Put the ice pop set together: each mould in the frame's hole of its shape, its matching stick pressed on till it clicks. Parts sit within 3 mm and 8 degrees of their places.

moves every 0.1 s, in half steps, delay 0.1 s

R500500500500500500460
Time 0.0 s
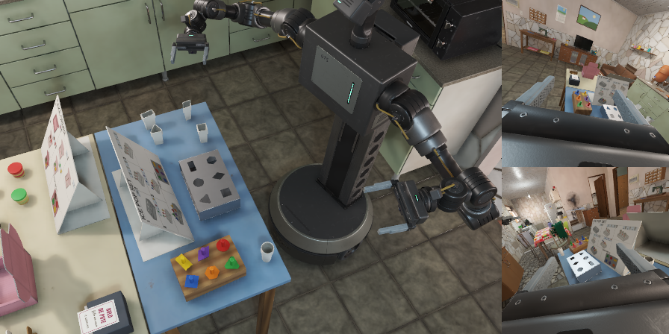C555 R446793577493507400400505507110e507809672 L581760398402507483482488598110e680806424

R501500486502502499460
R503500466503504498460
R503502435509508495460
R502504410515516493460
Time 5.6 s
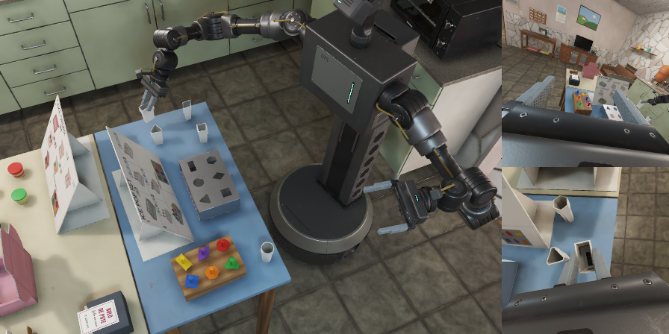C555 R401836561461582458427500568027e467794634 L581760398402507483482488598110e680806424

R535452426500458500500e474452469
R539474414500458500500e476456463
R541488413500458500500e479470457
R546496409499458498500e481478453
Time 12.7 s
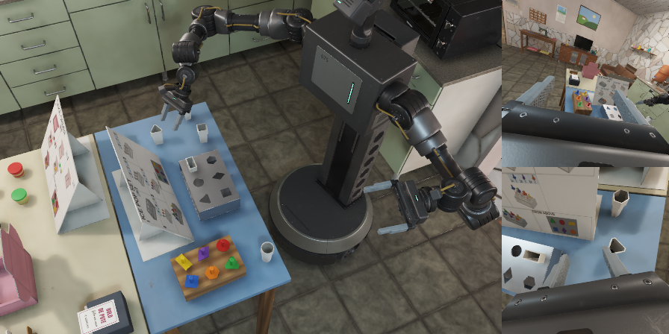C555 R424836538457581460432500573062e461783626 L581760398402507483482488598110e680806424

R469516542500542500500
R472522538500542500500
R474528534500540500500
R478536530501540502500e494500478
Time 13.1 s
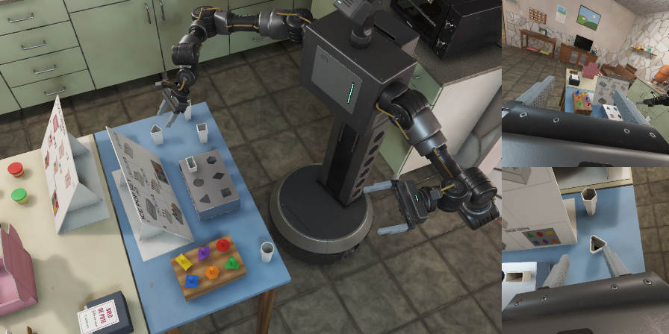C555 R418841546447581475458500591062e461785624 L581760398402507483482488598110e680806424

R479540524500536500500e494496478
R487536513500524500500e496502481
R494528506500512500500e498506489
R499516503e500506493
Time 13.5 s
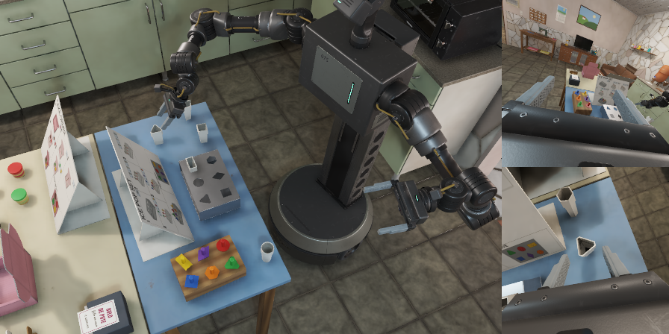C555 R416848549444581484472500596062e460785621 L581760398402507483482488598110e680806424

hold
hold
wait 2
R489514497
R478528495500502500500
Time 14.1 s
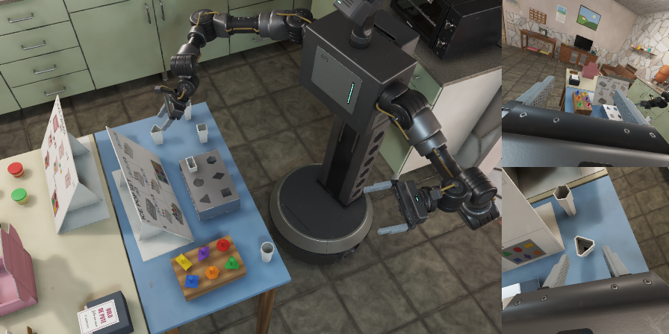C555 R416848549444581484472500596062e460786621 L581760398402507483482488598110e680806424

R470540492
R469540491499500503500
R475536494
R485524498
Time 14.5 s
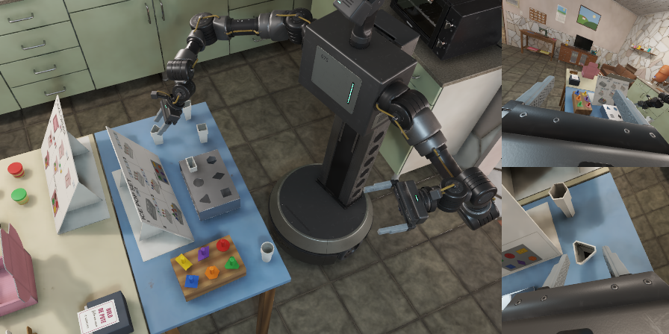C555 R410856547443581484473500596062e461790619 L581760398402507483482488598110e680806424

R493510500
R497502499
hold
hold
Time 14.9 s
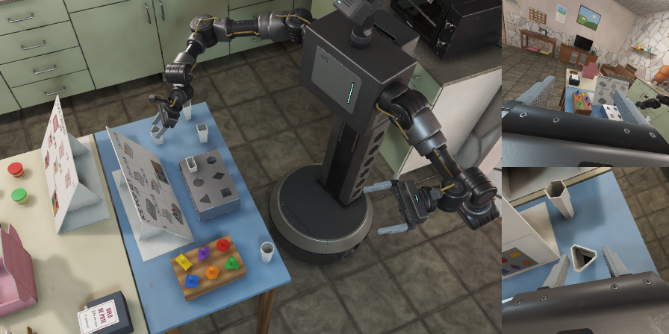C555 R409858547443581484472500596062e461790619 L581760398402507483482488598110e680806424

R500500500500500500468
hold
hold
hold
hold
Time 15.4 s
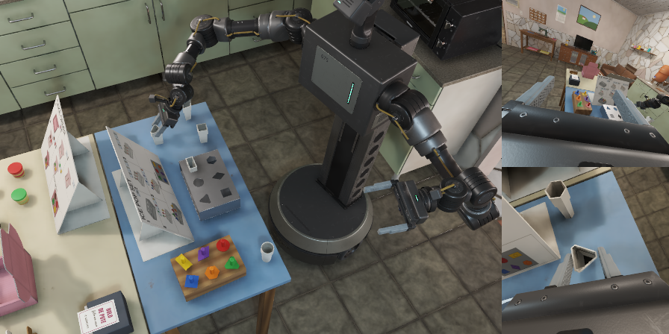C555 R409858547443581484472500596040e461790619 L581760398402507483482488598110e680806424

hold
R500488500
R501466497500496500500
R501438490500486500500
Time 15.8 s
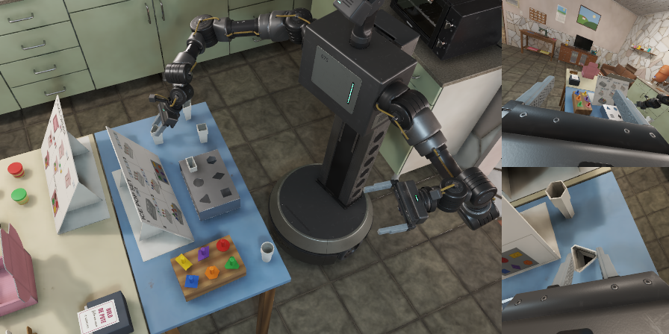C555 R409855547443581483472500596040e461789619 L581760398402507483482488598110e680806424

R507420480500474500500
R511416463500464500500
R515426444499460498500
R518442429502458499500
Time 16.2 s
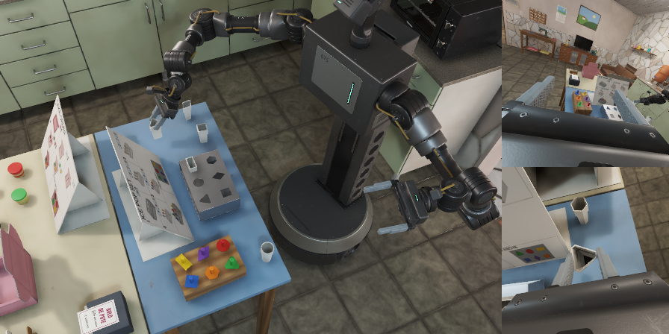C555 R411840540448581472452500588040e459782620 L581760398402507483482488598110e680806424

R522458417500458500500
R525472410500458500500
R527484409499458498500
R526492407500458500500
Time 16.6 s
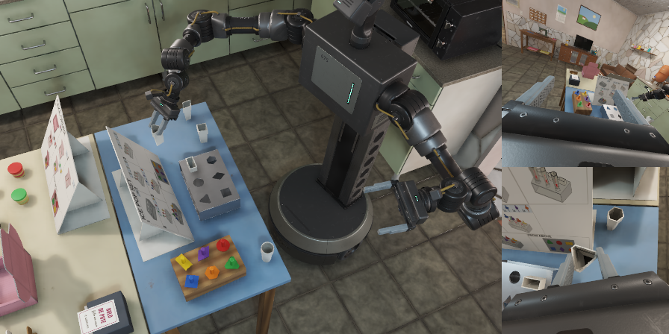C555 R415834523458581459429500571040e458780612 L581760398402507483482488598110e680806424

R527498409498458501500
R531500409498458501500
R533498410500458500500
R535498411500458500500
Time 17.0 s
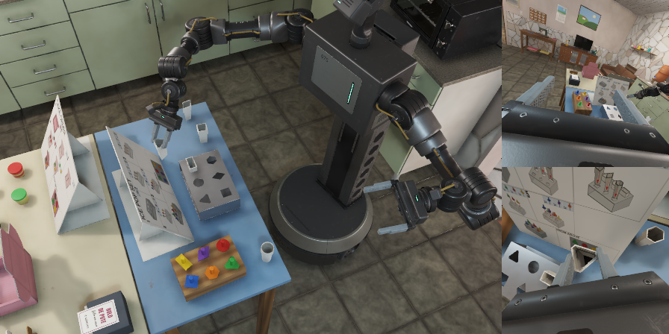C555 R422834504473581448411500545040e457781600 L581760398402507483482488598110e680806424

R538498412500458500500
R541500413497458499500
R545498415497458499500
R549500419500460500500
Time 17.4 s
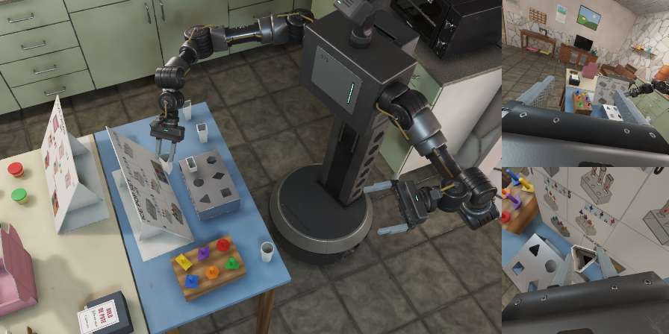C555 R429834489488581442402500521040e457780586 L581760398402507483482488598110e680806424

R554498423500460500500
R563498427500458500500
R569498435500458500500
R578498444500458500500
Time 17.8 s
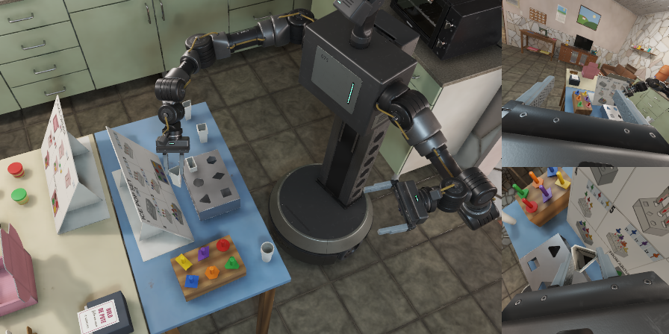C555 R442833473506581441401500490040e460777572 L581760398402507483482488598110e680806424

R584500457500460500500
R586502465500462500500
R582504469500468500500
R566508474500476500500
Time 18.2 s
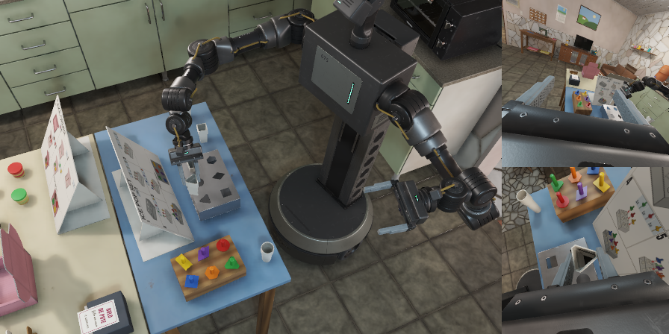C555 R458834466520581444406500467040e463776564 L581760398402507483482488598110e680806424

R544510483
R523508491
R508504498499498498500
hold
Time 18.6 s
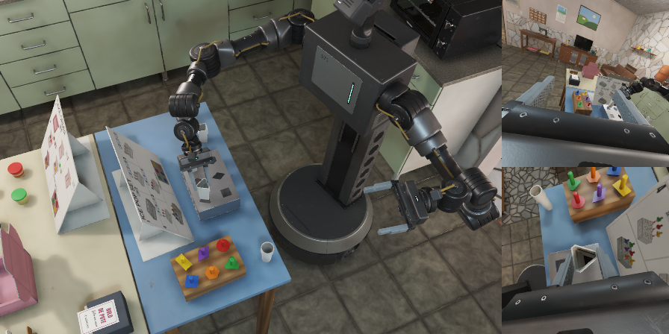C555 R463835464522581445407500463040e464777561 L581760398402507483482488598110e680806424

hold
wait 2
R501520502
R501540502500502500500
R501560502
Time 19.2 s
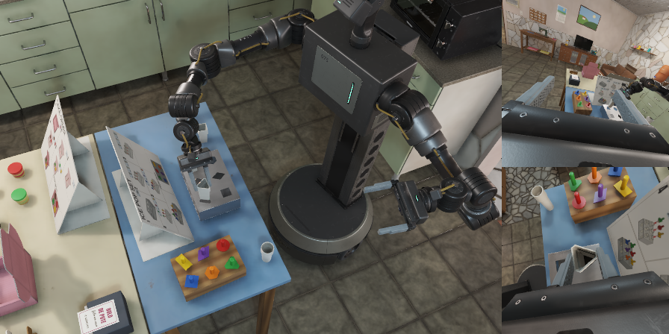C555 R463837464522581445407500463040e464780561 L581760398402507483482488598110e680806424

R500560500
R501564502
R500558500
R500548500
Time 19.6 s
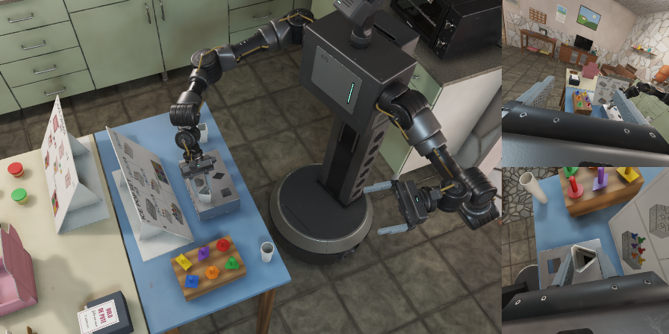C555 R463850464522581445407501463040e466786561 L581760398402507483482488598110e680806424

R498532501
hold
R498504501
hold
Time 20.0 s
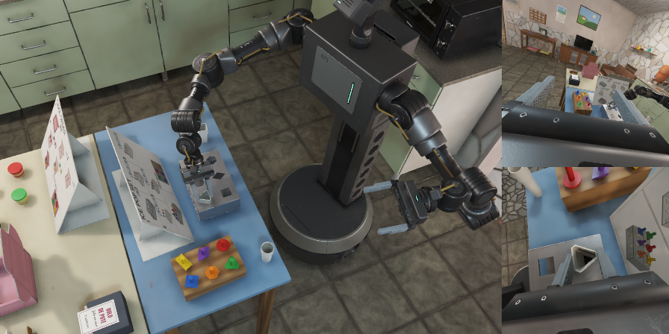C555 R463855464522580445407500463040e466789561 L581760398402507483482488598110e680806424

hold
R500500500500500500500
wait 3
R500500500500500500514 L500500500500500500460
L500500500500500500460
L500500500500500500460
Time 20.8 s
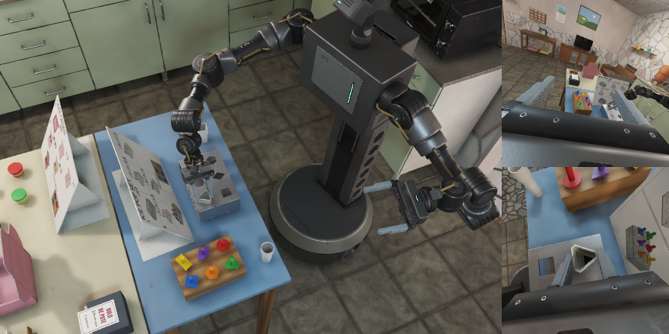C555 R463855464522580445407500463040e466789561 L581760398402507483482488598110e680806424

L500500500500500500461
hold
hold
R498498501
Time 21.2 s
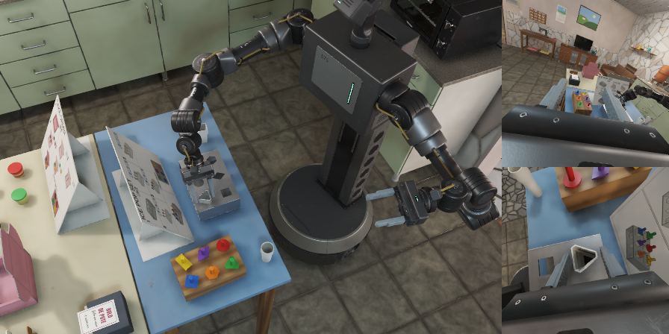C555 R463855464522580445407500463054e466789561 L581760398402507483482488598064e680806424

R496486512 L489514504
R489470525 L473534509
R478452546498510501500 L454564516500500496500
R465442566496520500500 L441584522500502488500
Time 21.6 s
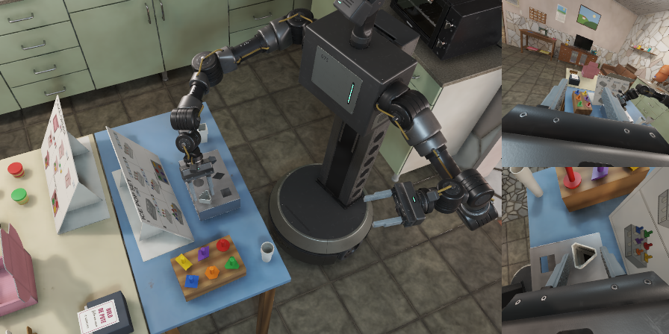C555 R461850468520580444406500465054e464786566 L577766399402508483482488598064e678810425

R453444582490530499500 L430602523501504478500
R443452588487536498500 L428606524499506471500
R439462593487540498500 L428608524500506465500
R436464592488540500500 L430608523501506462500
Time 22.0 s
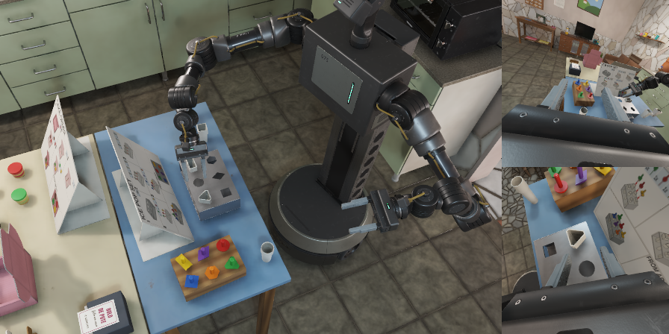C555 R452841482509577436401498484054e458787590 L565784403403522486483491598064e676808422

R439470593488538500500 L432610522501506462500e462448453
R437470594488538500500 L433610521498506462500e438466451
R437474594487538498500 L433610521499506463500e411496458
R436472592487538498500 L433610521501506462500e390518464
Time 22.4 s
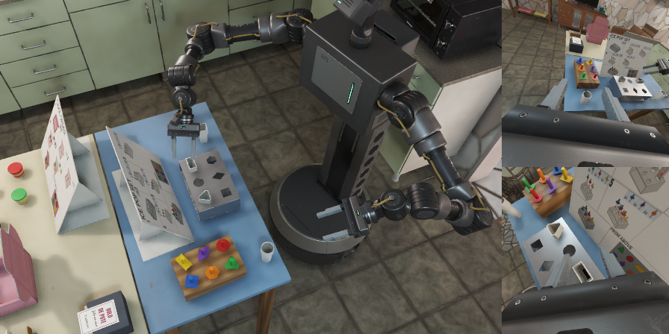C555 R440835501491571431401498511054e459787612 L551805407411545489486495599064e665802413

R449480578490530499500 L433608524501508462500e378524471
R461482559494520501500 L433606524500508461500e380506472
R478490534 L433606524500506461500e386490473
L436606522501506462500e392484479
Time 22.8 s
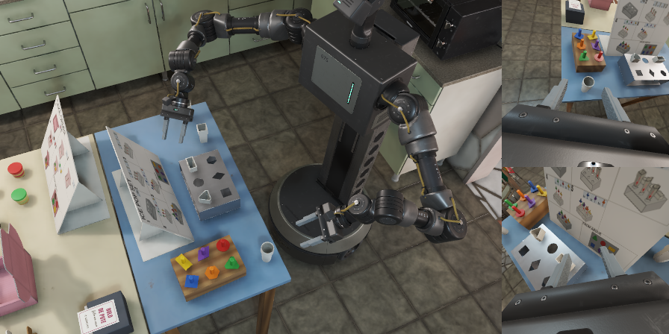C555 R431831515478567429404499529054e461786624 L538826412425566494490498599064e642804408

R499500503 L442598521499504468500e400482485
L451584515499504475500e419486493
L465560512499502482500e441494498
L477538509e464502503
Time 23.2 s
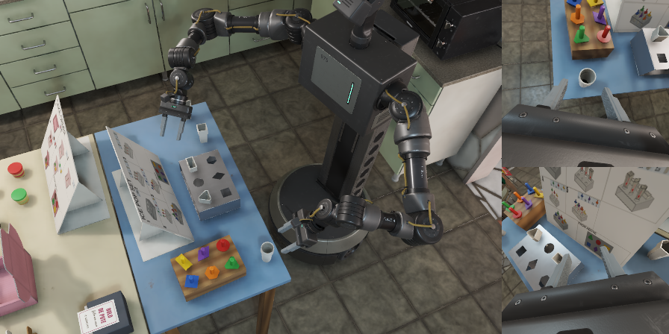C555 R430830516478567429404499529054e461786625 L527844415439579496493500600064e625802406

L489518504
hold
hold
hold
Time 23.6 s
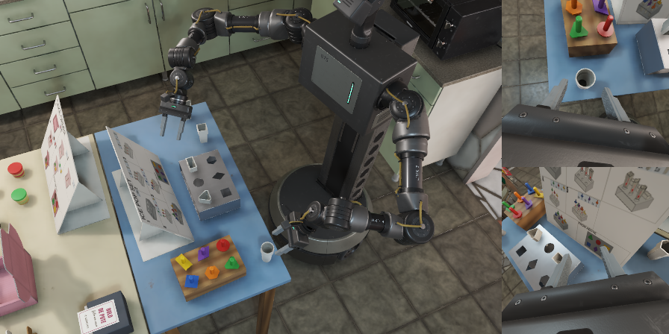C555 R430830516478567429404499529054e461786625 L525847416441581496493500600064e624803407

hold
R500500500 L490514499
L479530496500502500500
L470544497
L469544495
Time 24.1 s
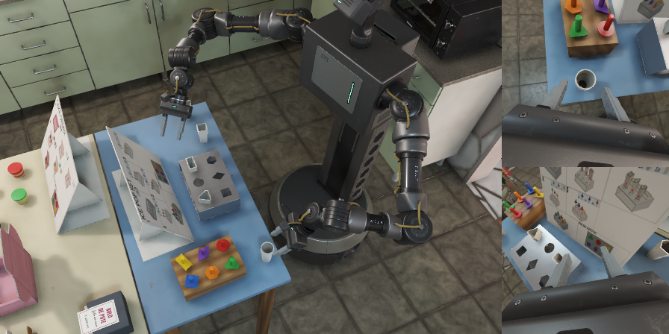C555 R430830516478567429404499529054e461786624 L522851416441581496493500600064e621805408

L474536499500500500500
L483524499
L491512501
hold
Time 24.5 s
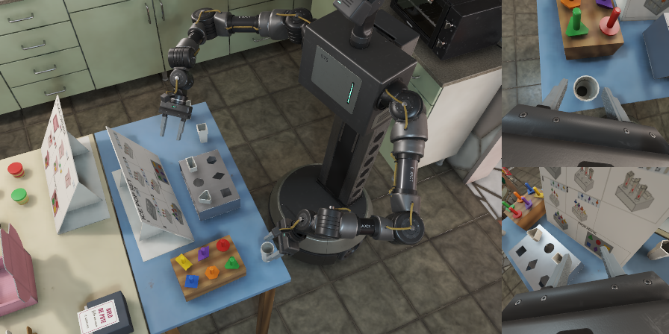C555 R430830516478567429404499529054e461786624 L517858415441581497494500600064e618808409

hold
hold
L500500500500500500468
hold
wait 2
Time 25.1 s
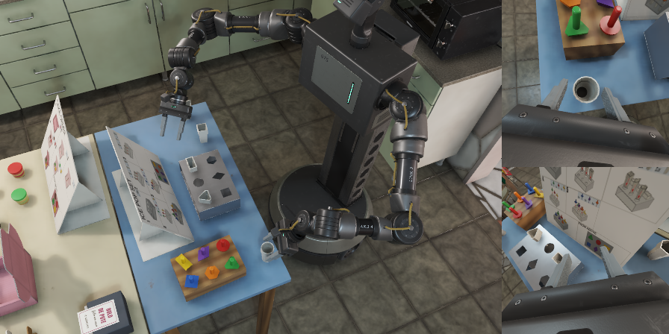C555 R430830515478567429404499529054e461786624 L517858415441581496494500600049e618808410

hold
hold
L500486500
L501464502500502500500
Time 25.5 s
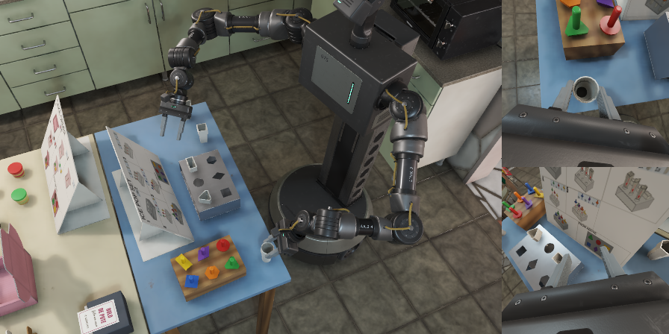C555 R430830515478567429404499529054e461786624 L517858415441581496494500600043e618808409

L496432509500504500500
L489408525500510500500e470442481
L478404548500514500500e457424479
L467418573499516498500e443414483
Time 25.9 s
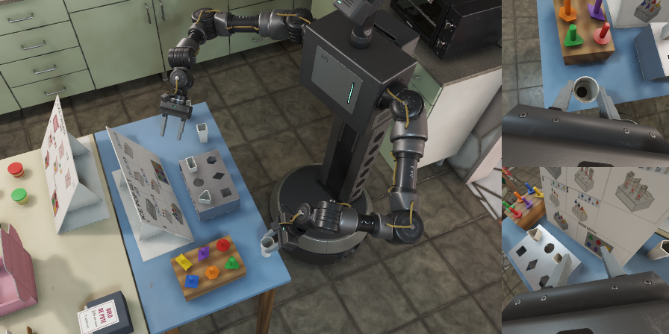C555 R430830515478567429404499529054e461786624 L515842420441581499499500600043e614798406

L456440594500516500500e430428496
L448462608502516499500e420444506
L447482614502516499500e412466520
L446494612500516500500e412478528
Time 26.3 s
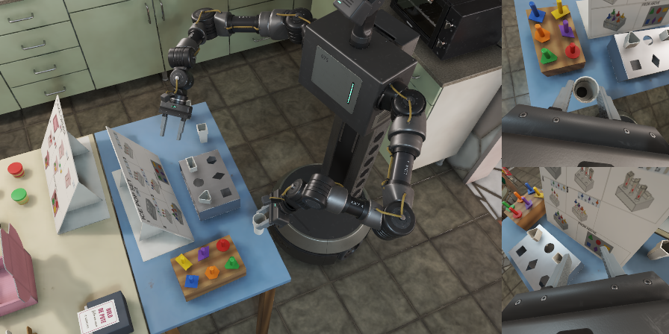C555 R430830516478567429404499529054e461786624 L507834437441581505508500600043e599787407

L443500611500516500500e407494540
L438500610500518500500
L434498607500516500500
L429500603500516500500
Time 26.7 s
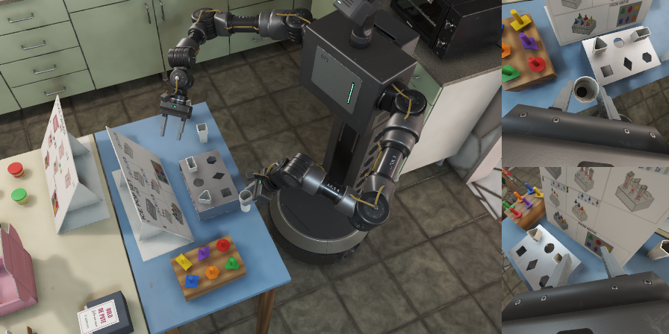C555 R430830515478567429404499529054e461786624 L494833460443581512521500598043e581786415

L421498597501516502500
L413498588501516502500
L403498572501516502500
L393500555500516500500
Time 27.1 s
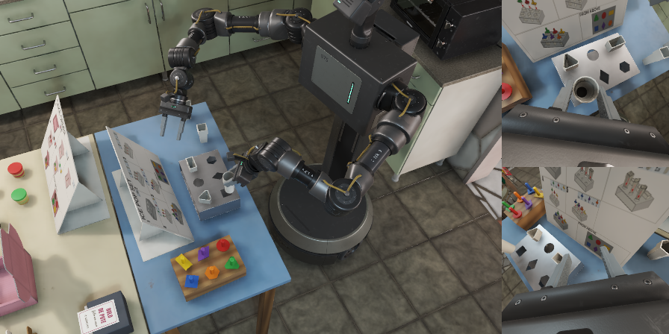C555 R430830516478567429404499529054e461786624 L480833476444581518530500595043e563785429

L393502536498514501500
L402502524499510503500
L427506514499508503500
L452508506
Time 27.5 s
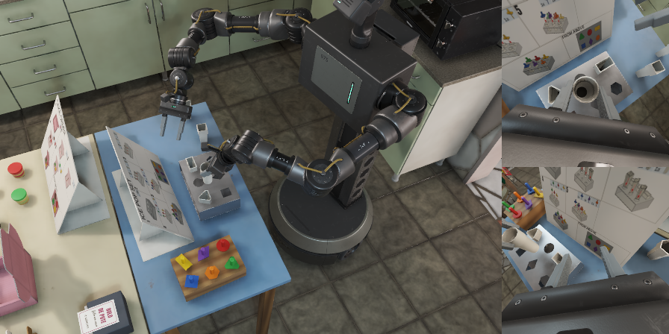C555 R430831516478567429404499529054e461786624 L458834484447581523539500592043e551781443

L477506500
L492504498
hold
hold
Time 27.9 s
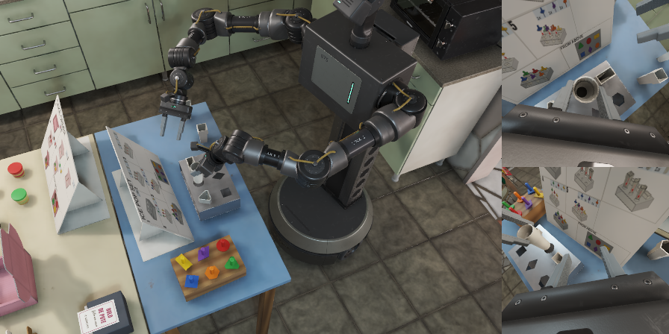C555 R430830516478567429404499529054e461786624 L455835484446581523540500592043e549781445

hold
hold
L501518502
L501540502
L501558502
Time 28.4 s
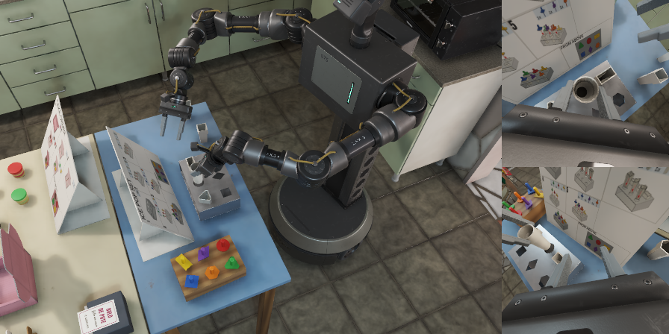C555 R430830516478567429404499529054e461786624 L455839485446581523540500592043e549783446

L500562500
L500562500
L503560501
L501546502
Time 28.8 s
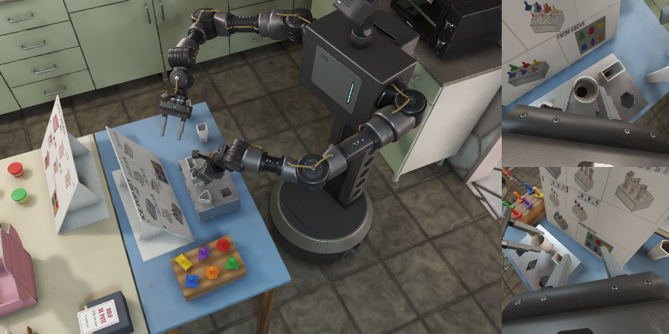C555 R430830516478567429404499529054e461786624 L455851485446581523540500592043e550790447

L500532500
L500514500
hold
hold
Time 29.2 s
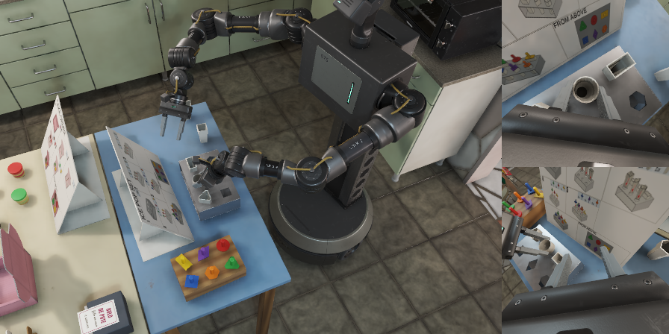C555 R430830516478567429404499529054e461786624 L455855485446581523540500592043e551792448

R500500500500500500507 L502502499500500500514
hold
hold
hold
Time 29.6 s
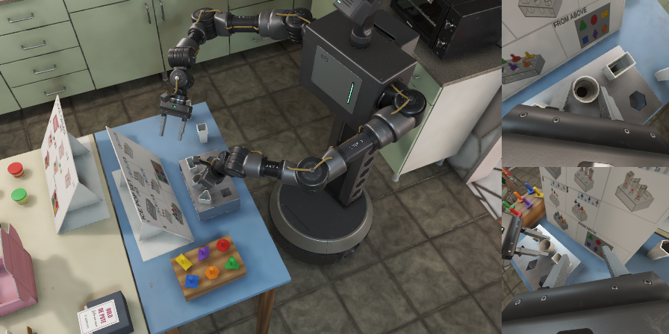C555 R430830516478567429404499529061e461786624 L455855485446581523540500592057e551793447

L502496499
L510478497
L521458492500498500500
L537432480500494500500
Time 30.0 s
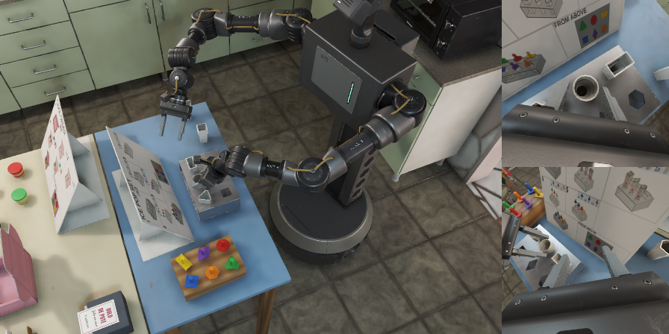C555 R430830516478567429404499529061e461786624 L458850484446581523539500592057e552791445

L551418469500490500500
L562416456500482500500
L572428445502478499500
L580446431501474497500
